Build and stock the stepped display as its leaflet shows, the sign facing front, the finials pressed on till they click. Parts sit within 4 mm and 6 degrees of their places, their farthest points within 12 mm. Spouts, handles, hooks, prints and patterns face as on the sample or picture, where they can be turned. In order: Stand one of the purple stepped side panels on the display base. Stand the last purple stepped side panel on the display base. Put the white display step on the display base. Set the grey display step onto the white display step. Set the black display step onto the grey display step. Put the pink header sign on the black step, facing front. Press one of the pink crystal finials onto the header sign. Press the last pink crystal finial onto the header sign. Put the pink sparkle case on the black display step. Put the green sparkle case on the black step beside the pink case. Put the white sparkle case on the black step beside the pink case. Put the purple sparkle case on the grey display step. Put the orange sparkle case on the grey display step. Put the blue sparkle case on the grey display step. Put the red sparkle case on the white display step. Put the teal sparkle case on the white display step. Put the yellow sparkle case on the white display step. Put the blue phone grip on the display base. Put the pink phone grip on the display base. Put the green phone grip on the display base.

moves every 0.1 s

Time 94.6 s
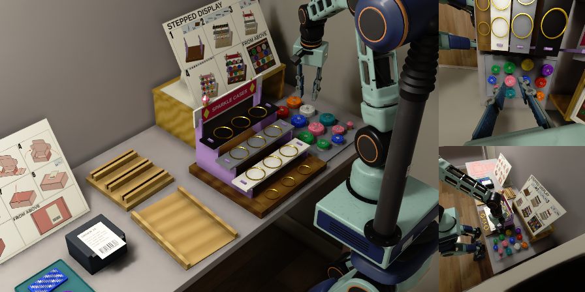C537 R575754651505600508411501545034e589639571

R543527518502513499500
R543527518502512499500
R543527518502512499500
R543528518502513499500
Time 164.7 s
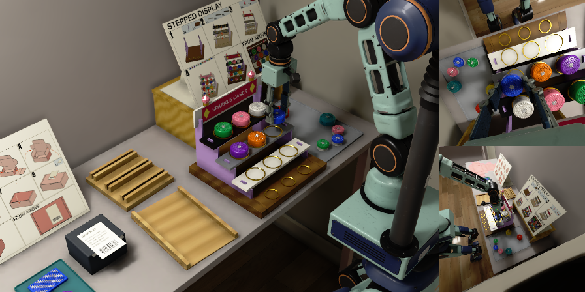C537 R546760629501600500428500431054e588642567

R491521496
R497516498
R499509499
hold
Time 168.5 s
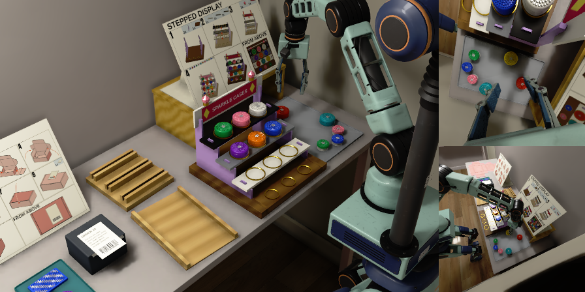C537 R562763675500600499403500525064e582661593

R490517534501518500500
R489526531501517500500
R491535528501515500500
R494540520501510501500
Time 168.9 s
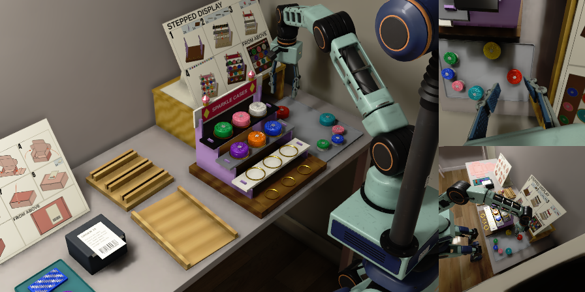C537 R559775688500600499412501547064e578678605

R497537511501505501500
R499528504501502500500
R499519501
R499510499
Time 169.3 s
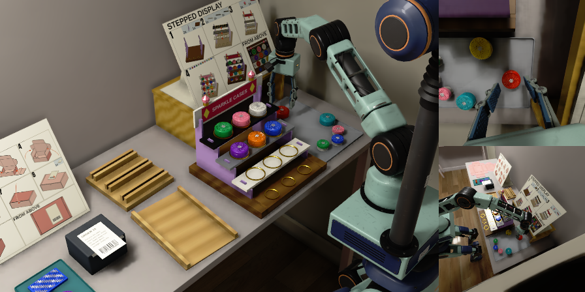C537 R558786690500600499413500550064e577686609

hold
hold
R500499500
hold
hold
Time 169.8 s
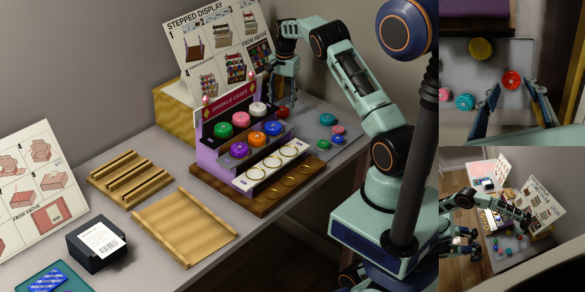C537 R558787689500600500413500550064e576686609

R501506500
R502512500
R501516500
R500516500
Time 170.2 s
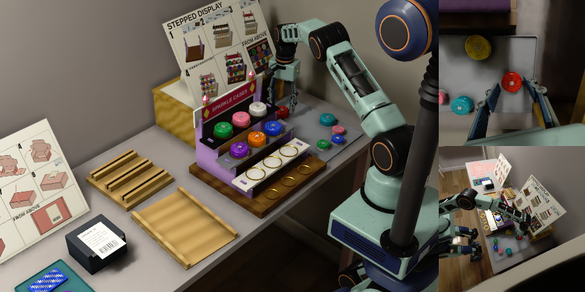C537 R558792689500600500413500550064e576688610

R500514500
R500511500
R500505500
hold
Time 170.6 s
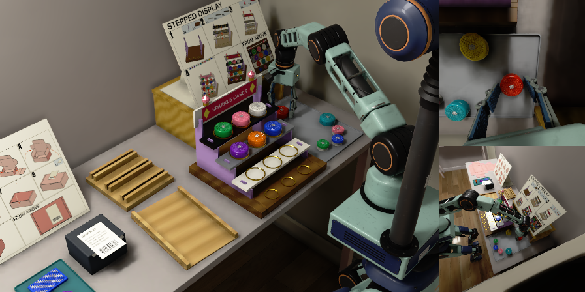C537 R558796689500600500413500550064e576690610

hold
R500500500500500500487
hold
hold
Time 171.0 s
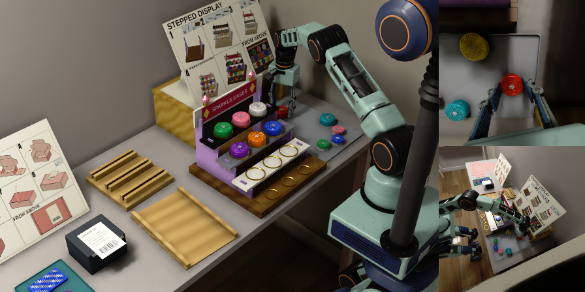C537 R558796689500600500413500550054e576690610

hold
hold
R500500500500500500496
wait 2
R500491500
R501482500
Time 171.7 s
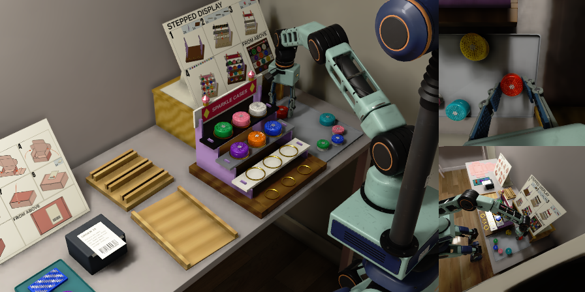C537 R558794689500600500413500550054e576689610

R501471498
R503465494500498500500
R506459486500495500500
R510459478500492500500
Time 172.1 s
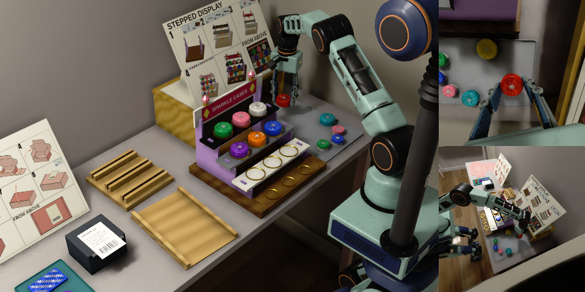C537 R560779686500600501411500546054e578678605

R515466468499488500500
R519477460499485500500
R521488455499484500500
R522495453499483499500
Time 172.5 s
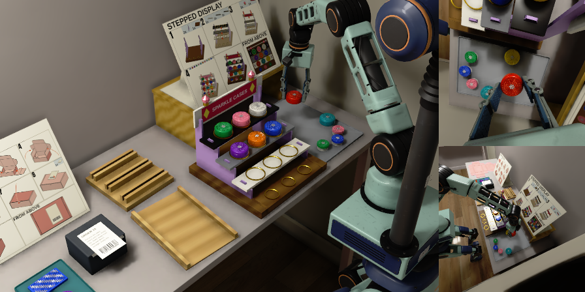C537 R567769670499600501404499527054e584659592

R523500452499482499500
R522501453499482499500
R519501454499482500500
R515501454499482500500
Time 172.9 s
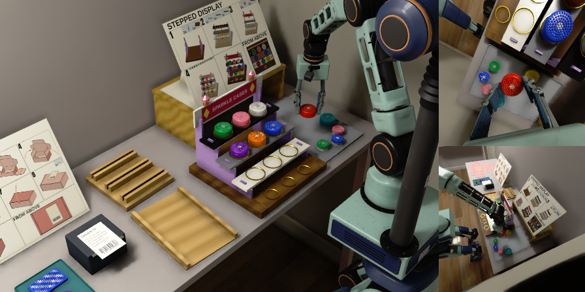C537 R576769649499600501400499499054e591647578

R510501456499483499500
R504502458499483499500
R496502460499482500500
R491501462499482500500
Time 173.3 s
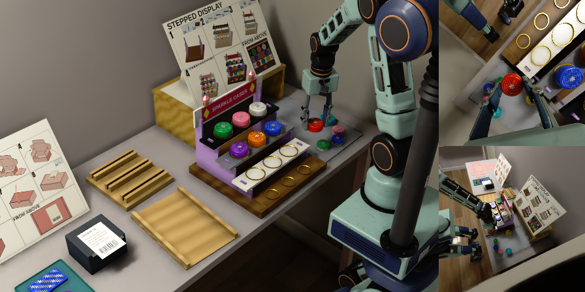C537 R577769630500600501404500472054e596640567

R484501463499482499500
R479501465499483499500
R472501467499483500500
R467501469499482501500
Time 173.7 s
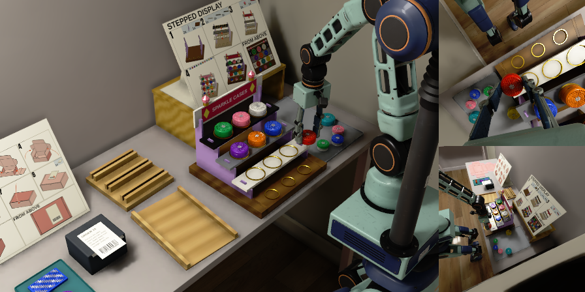C537 R568770615500600501415501448054e597638559

R462501470499482500500
R459501471500482500500
R457501471500482500500
R457501471499483501500
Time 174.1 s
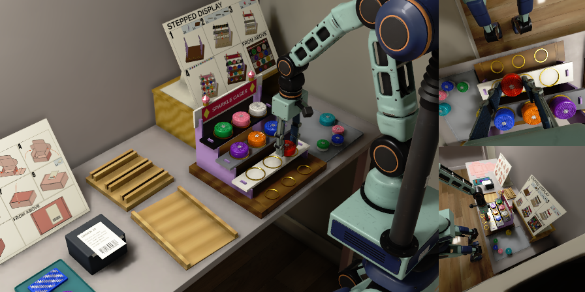C537 R550770602501600501432501426054e592638556

R457501472499483501500
R460502474500483501500
R467504478500486500500
R475507483499490500500
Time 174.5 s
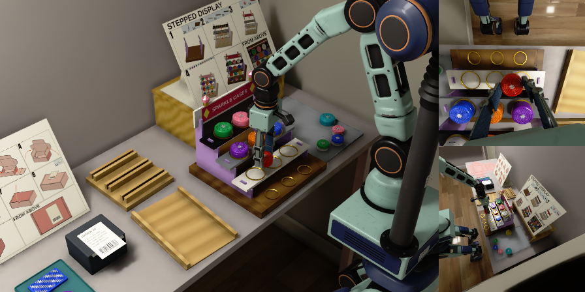C537 R532771591501600501452501412054e585640557

R485511490499494501500
R493513496500497501500
R499508499
R500502500
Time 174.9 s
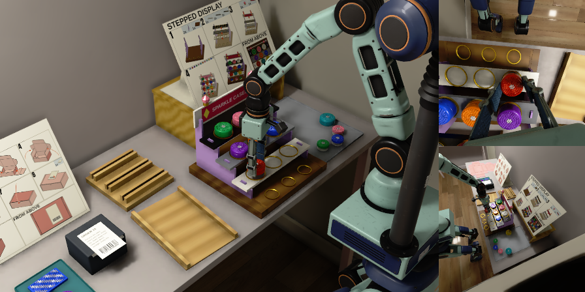C537 R528776588500600500458500409054e581642559

hold
hold
R500504500500499500500
R499508501
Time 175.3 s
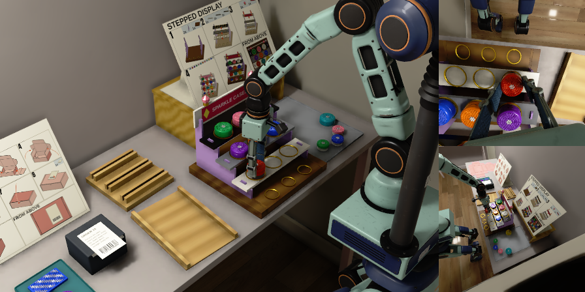C537 R528776588500600500458500409054e581642559

R499509501
R499507501
R500504500
R501501500500500500510
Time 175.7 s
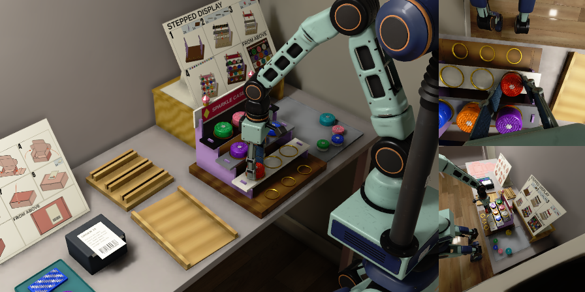C537 R528779589500600500458500409054e579643560

hold
hold
hold
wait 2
R500492500
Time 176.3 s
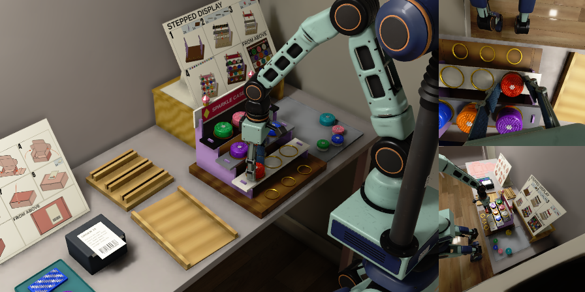C537 R528779589500600500458500409064e579643560

R500483500500500500504
R503479502500501500500
R508482505500504500500
R515490512500508500500
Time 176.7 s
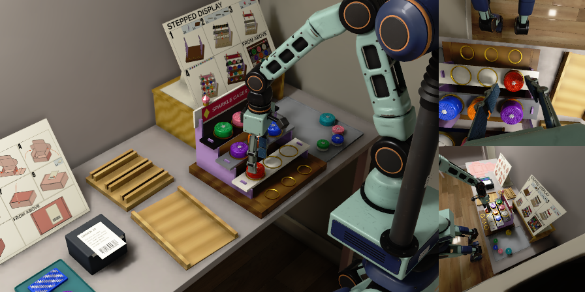C537 R530772590500600500456500410068e584640557

R524497517500512500500
R531501522500515500500
R536501526500517500500
R539501528500518500500
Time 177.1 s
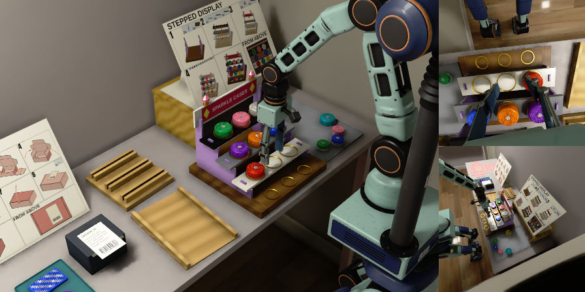C537 R543771599500600500438500421068e589639557

R539501528500519500500
R538502528500519500500
R535502529500518500500
R534502531500519499500
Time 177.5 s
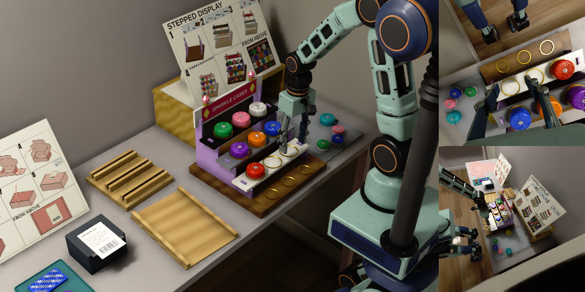C537 R559772611499600500418499442068e594638560

R533501532500519499500
R531501534501519499500
R528501535501518499500
R526502536500518500500
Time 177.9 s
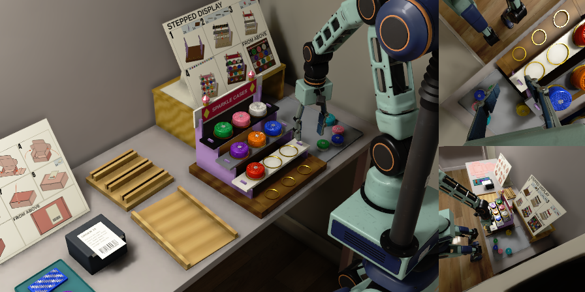C537 R573772625500600500405500468068e595640566

R525502538500518500500
R523501540501518499500
R520501541501518499500
R518501542501518500500
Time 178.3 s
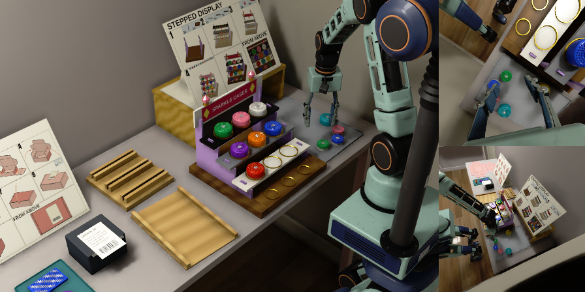C537 R583773640500600500400500492068e594645577

R518502544501519500500
R517502544500519500500
R516502544500518500500
R515505544501517500500
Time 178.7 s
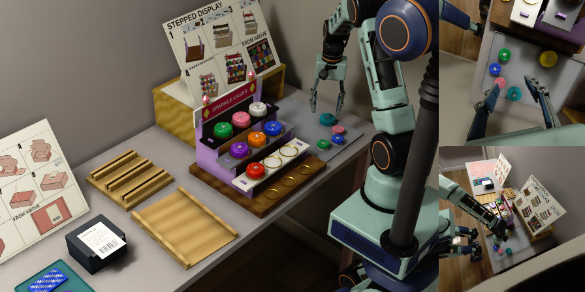C537 R592774661500600499403500523068e594654589

R514510541501517500500
R511519532501513500500
R508526522501509500500
R504525511
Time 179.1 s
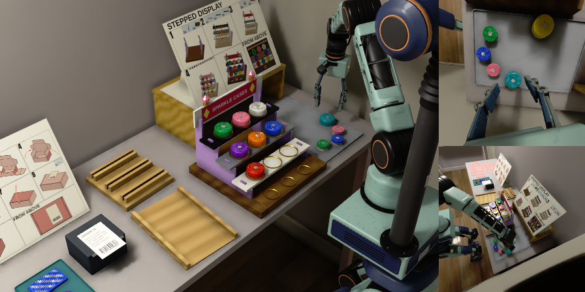C537 R597781675499600499410500543068e594665601

R502519504501502499500
R500509501
R500503499501500500500
hold
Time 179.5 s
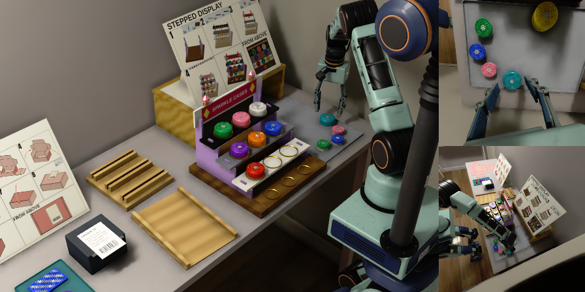C537 R598787676500600500410500544068e593668603

R500499500
hold
hold
R500506501
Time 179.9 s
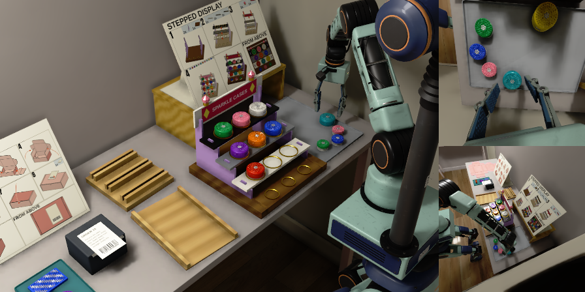C537 R598787676500600500410500544068e593668603

R500512501
R499517501
R499517500
R500514500
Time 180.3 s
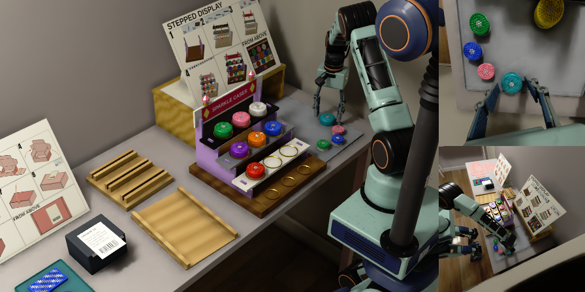C537 R597793677500600500410500544068e593671605

R500510500
R500506500
hold
hold
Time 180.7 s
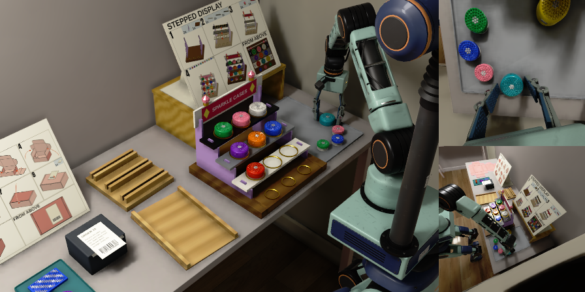C537 R598796677500600500410500544068e593672606

R500499500500499500483
hold
hold
hold
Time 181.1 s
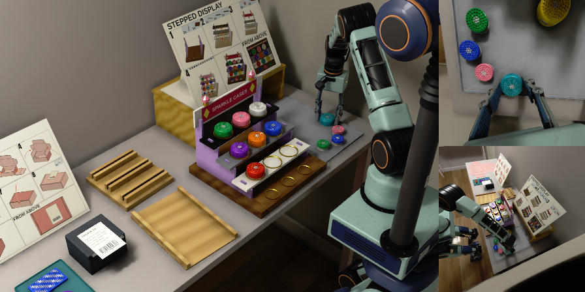C537 R598796677500600500410500543055e593672606

hold
hold
R500500500500500500496
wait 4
R499492500
R499482499
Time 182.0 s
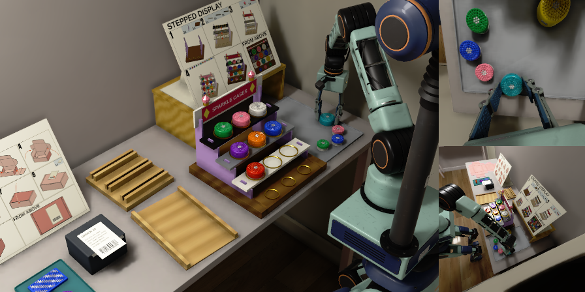C537 R597795677500600500410500543054e593672606

R499471496500499500500
R498466491500497500500
R496465483500492500500
R493469473499487499500
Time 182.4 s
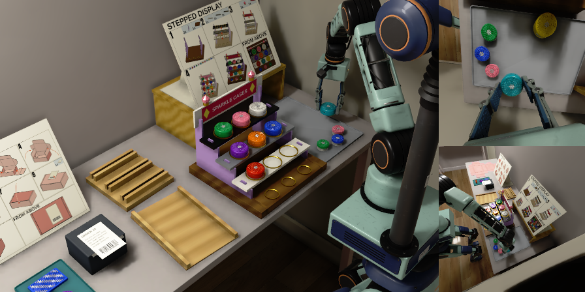C537 R597783674500600501408499540054e593662598

R491479466499484500500
R490488463499483500500
R490495463499482500500
R489498463499482500500
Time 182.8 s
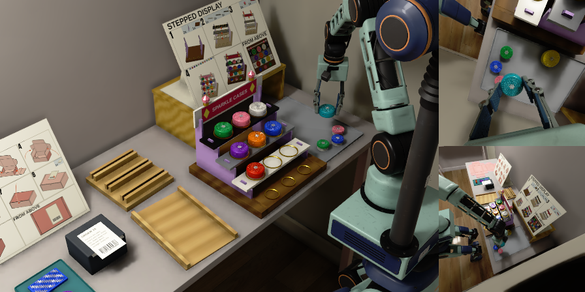C537 R592774658500600501401500513054e595651586

R488499464499482500500
R487498465499483500500
R485498466499483500500
R483498467500482500500
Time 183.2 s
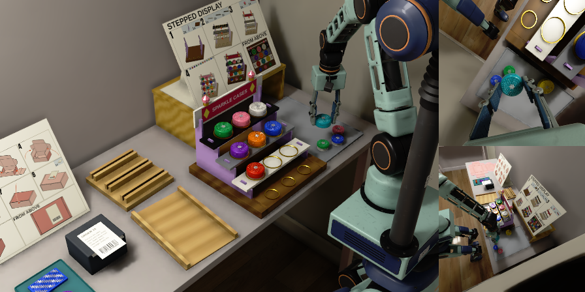C537 R587774644500600500401500489054e596645577

R482498468500482500500
R480498470499482500500
R479499471499482500500
R477499472499483500500
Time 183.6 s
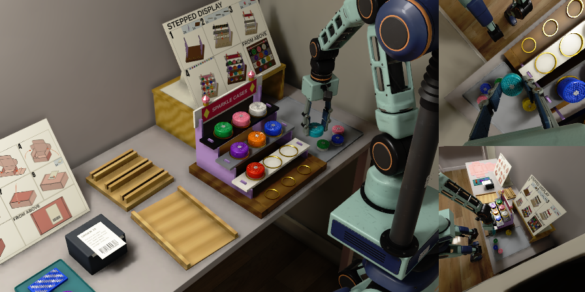C537 R577773629500600500409500460054e596641569

R475498473499483500500
R474498474499482500500
R473499475500482500500
R471498476500482500500
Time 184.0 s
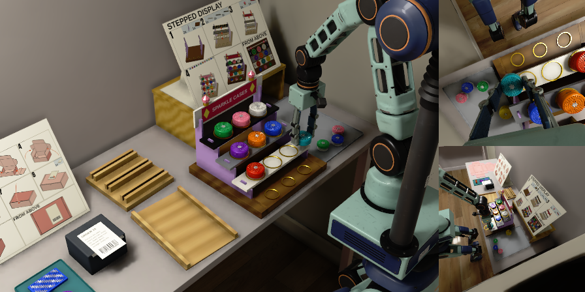C537 R565772618500600500423501436054e594639563

R470498478499483500500
R469498479499483501500
R468499479499483501500
R470499480500483500500
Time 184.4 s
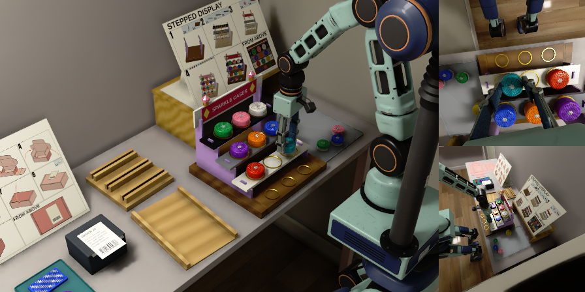C537 R551772608500600500442500418054e591639561

R475502483500486500500
R481506487500489501500
R488510493500493501500
R494512496
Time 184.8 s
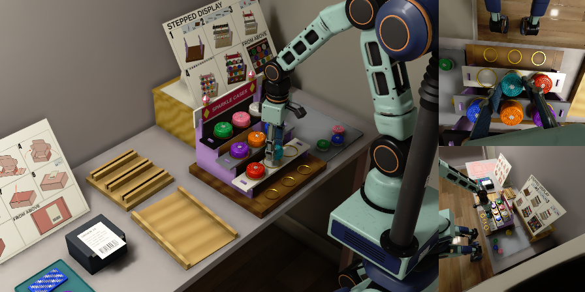C537 R542774603500600500457500410054e587641561

R498508499500499500500
hold
hold
hold
R500500500
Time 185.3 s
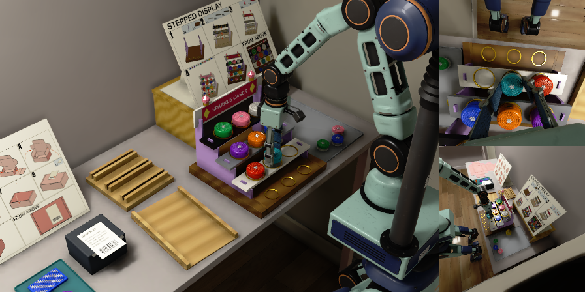C537 R542776602500600500458500409054e586641563

R500502500
R500506500499500500500
R500508500
R500507501
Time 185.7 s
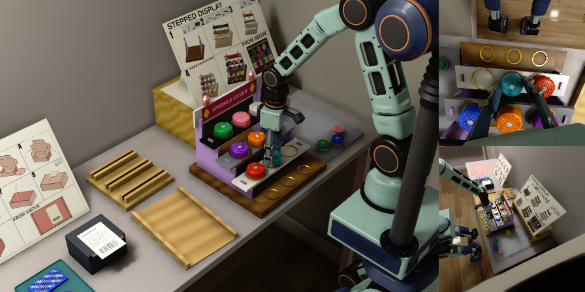C537 R542779603500600499458499409054e585642564

R500505500
hold
R500501500500500500510
hold
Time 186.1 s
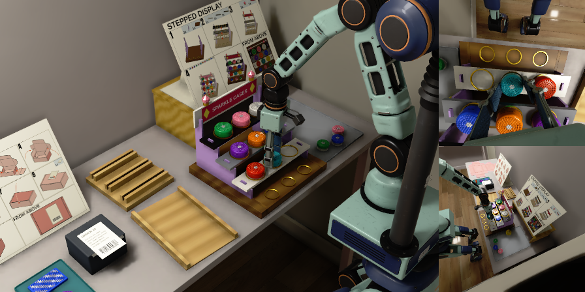C537 R542780603500600499458499409059e585643565

hold
hold
hold
hold
R500491500
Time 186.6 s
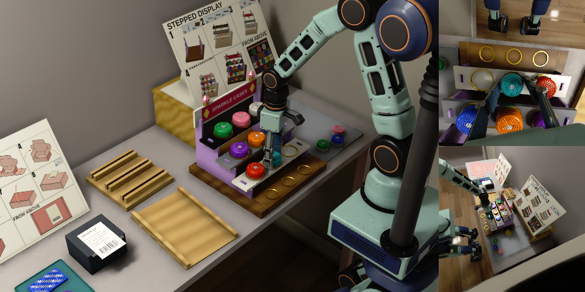C537 R542779603500600499458499409064e584643565

R500482500500500500503
R500475499
R500470500500501500500
R501466504500504500500
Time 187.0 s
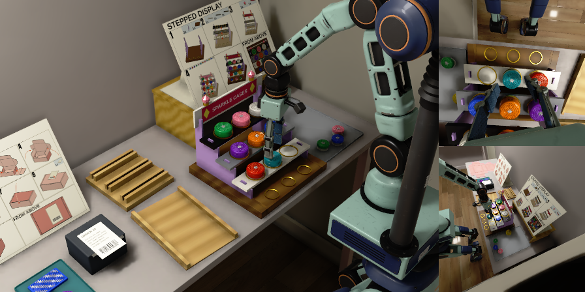C537 R542767603500600500457500410067e589639559

R502465508499509500500
R503470513498513499500
R504477515498516499500
R504484517499518499500
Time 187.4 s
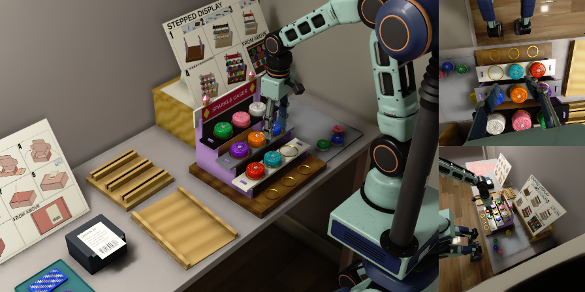C537 R544755608500600498439498421067e594637556

R504488517499519499500
R504491517499519499500
R504492518499518499500
R504492518499518499500
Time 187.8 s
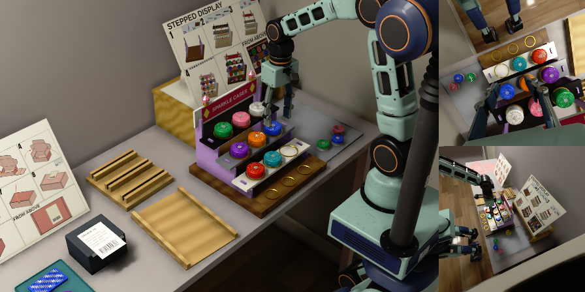C537 R545751615501600496421498438067e593638558

R504493517499518499500
R504493517498518499500
R504494517498518499500
R504495518499518499500
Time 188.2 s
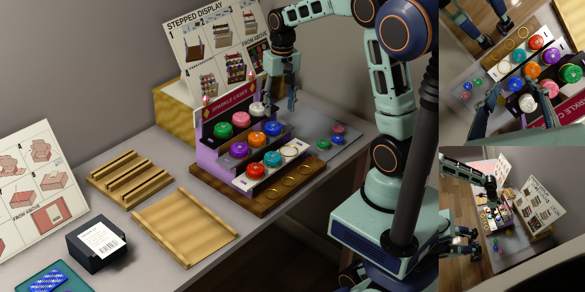C537 R548748624501600493406498466067e591640562

R504496517499518499500
R504497517499518500500
R504498517499518500500
R505500517499519500500
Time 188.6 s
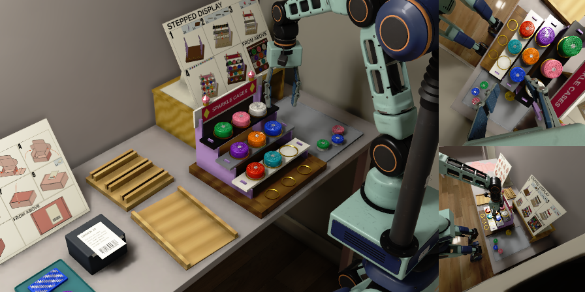C537 R550747630499600491400498490067e590642566

R504501517499518500500
R504502517499518500500
R504503518499518500500
R504504517499518500500
